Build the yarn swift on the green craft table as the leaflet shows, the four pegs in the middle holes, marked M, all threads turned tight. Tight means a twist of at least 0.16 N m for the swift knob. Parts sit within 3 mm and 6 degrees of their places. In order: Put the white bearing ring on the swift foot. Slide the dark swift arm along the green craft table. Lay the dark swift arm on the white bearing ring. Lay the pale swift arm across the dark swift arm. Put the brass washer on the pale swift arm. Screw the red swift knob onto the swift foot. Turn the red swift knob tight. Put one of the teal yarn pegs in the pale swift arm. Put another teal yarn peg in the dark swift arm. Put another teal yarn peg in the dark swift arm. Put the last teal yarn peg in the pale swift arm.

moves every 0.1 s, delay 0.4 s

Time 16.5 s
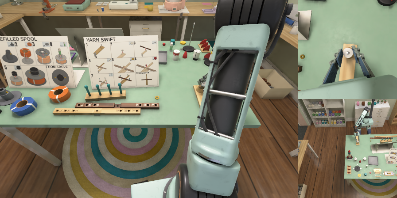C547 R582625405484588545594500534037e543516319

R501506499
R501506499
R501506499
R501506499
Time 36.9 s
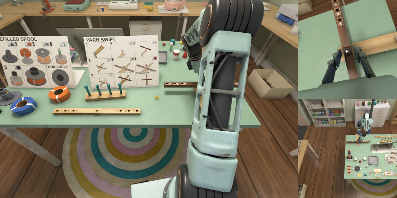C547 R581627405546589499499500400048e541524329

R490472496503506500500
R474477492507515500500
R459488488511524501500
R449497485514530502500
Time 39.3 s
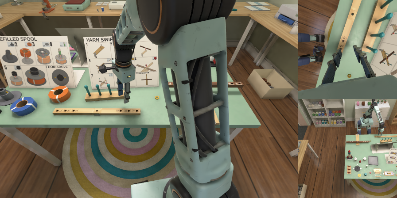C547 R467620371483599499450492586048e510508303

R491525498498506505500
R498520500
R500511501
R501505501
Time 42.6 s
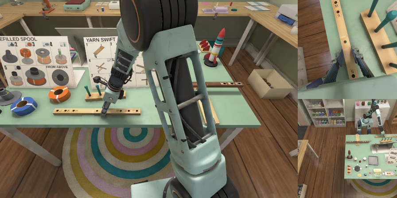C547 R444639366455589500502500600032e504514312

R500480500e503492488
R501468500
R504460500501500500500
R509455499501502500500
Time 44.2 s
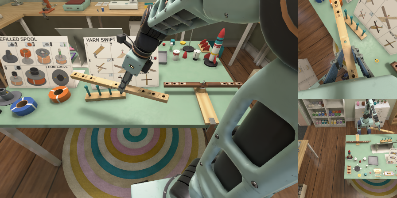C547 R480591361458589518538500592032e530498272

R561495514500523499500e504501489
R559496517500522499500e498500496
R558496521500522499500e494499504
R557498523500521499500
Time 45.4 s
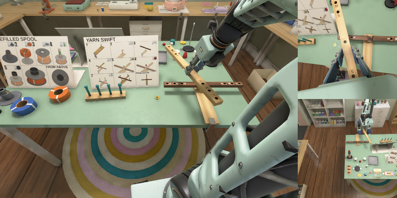C547 R553588380487589543596501527032e535498269

R534539518501510499500
R524535513500507499500
R513526507501504499500
R505515503
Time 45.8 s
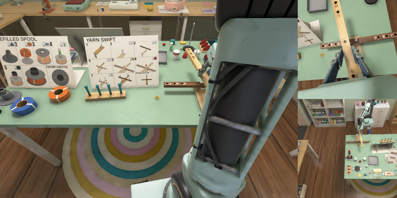C547 R573601390496589545600501507032e529501291

R501507500
hold
hold
hold
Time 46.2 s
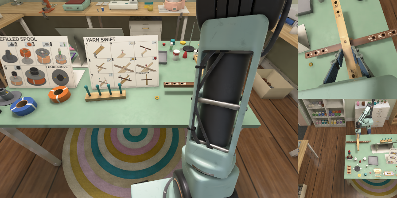C547 R582614395501589545600500498032e530507307

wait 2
R499501500
R499502499500499501500
R499503498
R500504499
R500505500
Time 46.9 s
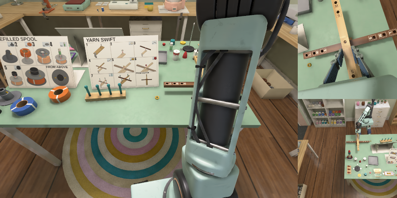C547 R582615395501589545600500498032e530508308

R500505500
R500505500
R500505500
R500505500
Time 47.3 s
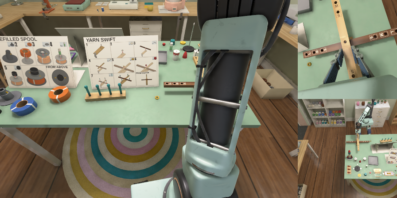C547 R582616395500589545600501499032e531508309

R500505500
R500504500
R500504500
R499505499
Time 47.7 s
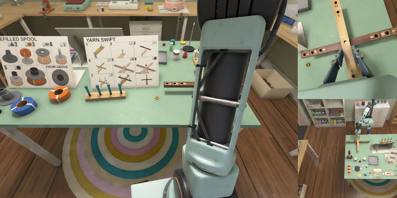C547 R582619395500589545600501499032e531509310

R499505499
R500505500
R501505500
R500506500
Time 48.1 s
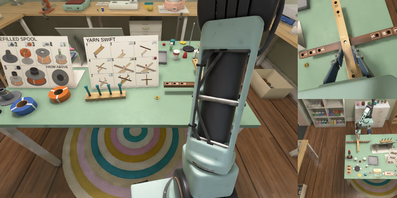C547 R582621395500589545600500499032e532509311

R500508500
R500499500499500500500
hold
hold
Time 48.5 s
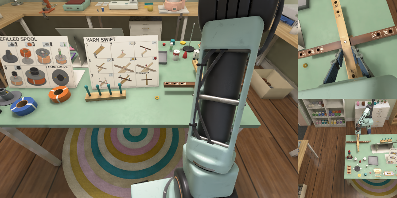C547 R582623395500589546600500499032e533510312

hold
hold
hold
R500499499500502500500
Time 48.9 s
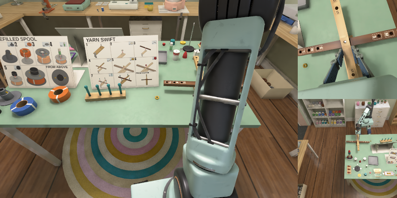C547 R582623395500589545600501499032e532510312

R499499499500506500500
R498500500500507499500
R498502500
R500503500500501500500
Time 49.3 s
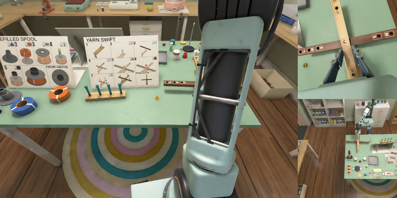C547 R582623395500589545600501499032e532510312

R500505500
R500505500
R500506499
R500505499
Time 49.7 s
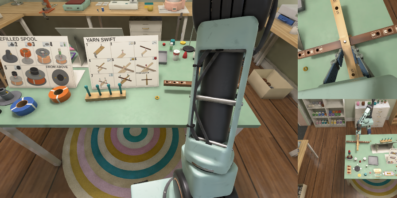C547 R581624394504589545600500492032e530509311

R500507500
R500509500
R500500500500500500500
R500500500499500500500
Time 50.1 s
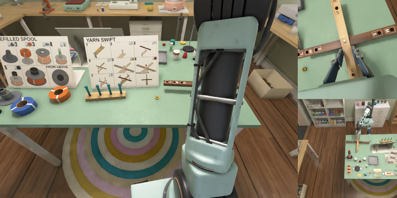C547 R581625395504589546600500492032e531510313

hold
hold
hold
hold
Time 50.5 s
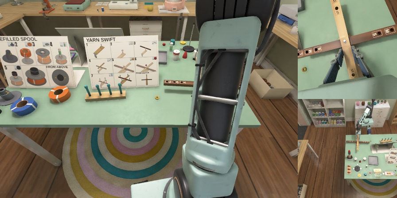C547 R581625394504589546600500492032e531510312

hold
R499500500500502500500
hold
R499501500500501500500
R500503500
R500505500
R500507500
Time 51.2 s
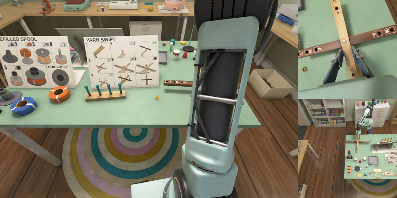C547 R581625394504589546600500491032e531510312

R500509500
R500511500
R500500501
hold
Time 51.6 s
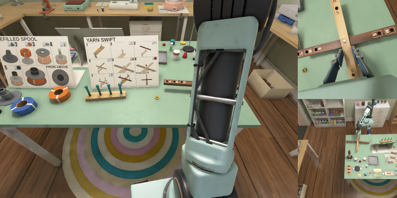C547 R581626395505589546599500490032e531510312

hold
hold
R500499500501500500500
hold
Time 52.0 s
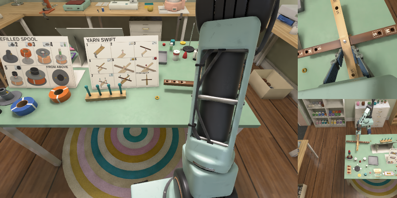C547 R581626394504589546599501490032e531510312

hold
R500498500500500500500
hold
R499498500501501500500
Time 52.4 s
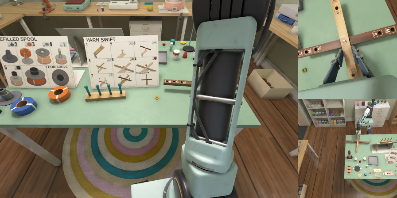C547 R581626394505589545599500490032e530510312

R499500499501502500500
R499501500500501500500
R500503500
R500504500
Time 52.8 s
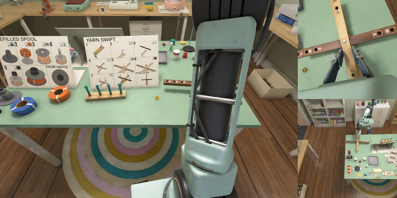C547 R581625395505589545599500490032e530510312

R500505500
R500507500
R500509500
R500510500
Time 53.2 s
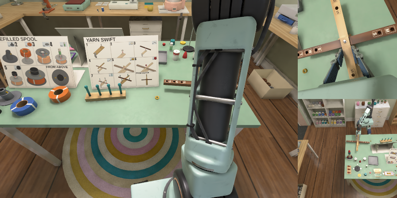C547 R581626395505589545599500488032e530510312

R500500501500500500500
R500500500499500500500
hold
hold
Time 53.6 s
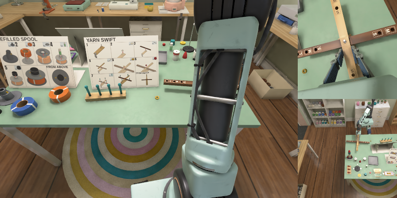C547 R581626395505588547599500488032e531510313

hold
hold
R500500500499500500500
hold
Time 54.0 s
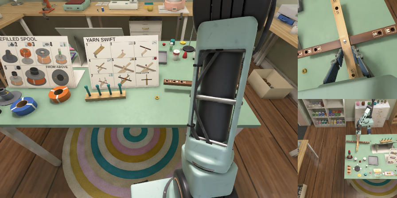C547 R581626395505589546599500488032e530510312

R500499499
R500498498
R500498497500501500500
R500500497
R500502497
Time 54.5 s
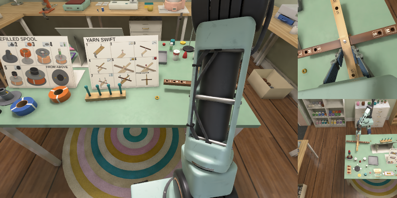C547 R581626394505589545599500488032e530510313

R500504497
R500506497
R500508497
R500510497
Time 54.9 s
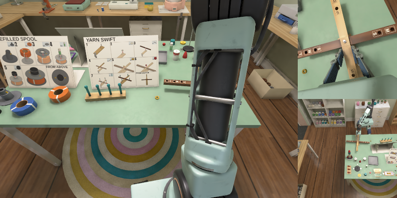C547 R581626394506589545599500487032e530510312

R500500500500500500500
hold
hold
hold
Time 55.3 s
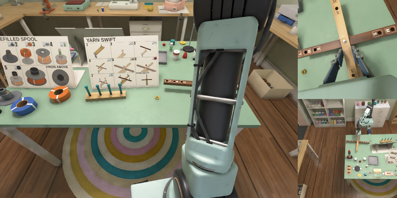C547 R581627395506588547599500488032e531510313

hold
hold
hold
R501500501499498500500
R502500501498495500500
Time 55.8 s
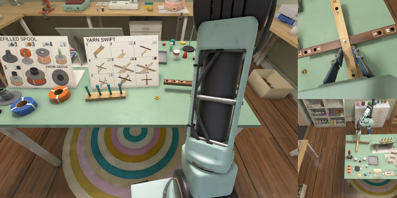C547 R581627395506588546599500487032e530510312

R503500501498494500500
R503499500498495500500
R502499500499496500500
R502500500500496500500
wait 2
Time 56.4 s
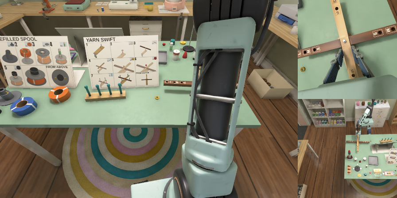C547 R581627395503590544600500494032e531511314

hold
R500500501500500500516
R500499501501500500500
R500493500
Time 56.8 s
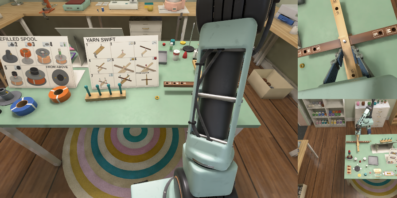C547 R582627395500590543600500499032e533511315

R499486499500500500497
R496476500500499500500
R490467500500497500500
R475468499500493500500
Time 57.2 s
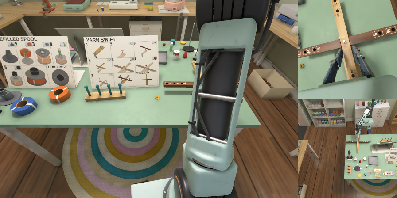C547 R582627395500590543600500499043e533511315

R459477498500489500500
R447489498501486500500
R442497497501484500500
R439503497501482500500
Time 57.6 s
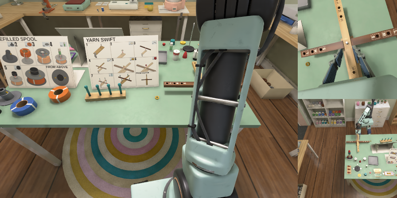C547 R580617395499590544600500501040e530508309

R437506497501482501500
R437509497501482501500
R439512498501483501500
R444517498501484501500
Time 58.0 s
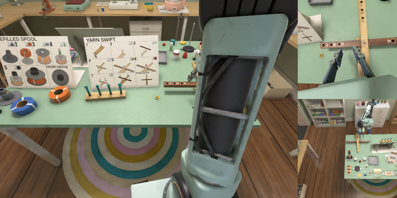C547 R559611394491589544598499521040e527503299

R450523498501486501500
R466529498500491501500
R479534498500494501500
R491533500
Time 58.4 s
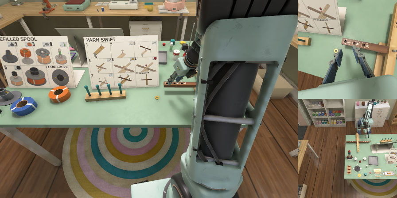C547 R533614393480589542589499545040e524503296

R498530500
R500521499
R501511500
R501504500
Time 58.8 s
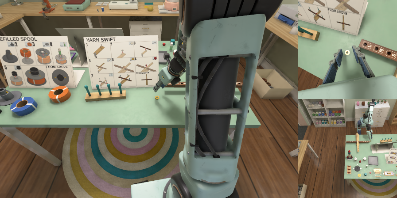C547 R517627393473588538581499559040e521506303

hold
hold
hold
hold
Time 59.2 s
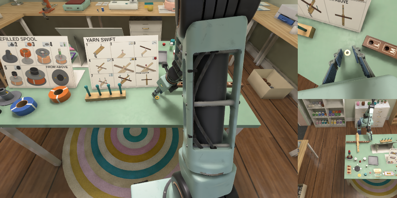C547 R516636393473588538581499559040e522509310

R499501500
R498502499
R497503498500500501500
R497504498
R498505499
R499505500
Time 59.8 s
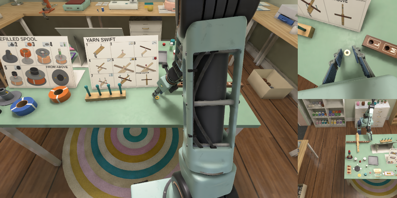C547 R516636393473588538581499559040e522509310

R500505500
R501505500
R500505500
R500506500
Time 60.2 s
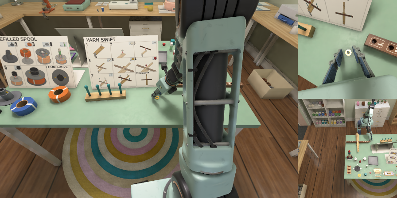C547 R515638392472588538581500559040e522509311

R500506500
R500500500
hold
hold
